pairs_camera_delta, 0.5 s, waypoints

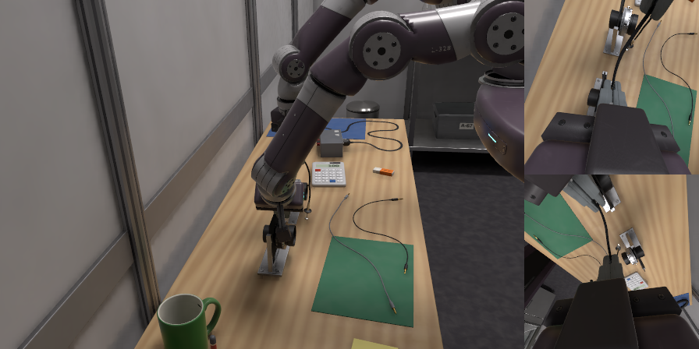R 81 -34 1051, 10 86 51, -83 -20 51, 3. L 46 79 1014, 11 36 92, 99 4 -13, 6. Base. Camera 632, -5 -90 -43

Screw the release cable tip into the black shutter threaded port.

R: position x=+1 y=+0 z=+0 rotation rx=+0.0 ry=+0.0 rz=-0.1 grip=-3 | L: position x=-1 y=-1 z=+1 rotation rx=+0.1 ry=+3.5 rz=+0.5 grip=-6 | base forward=+1 left=+0 turn_left=+0.1
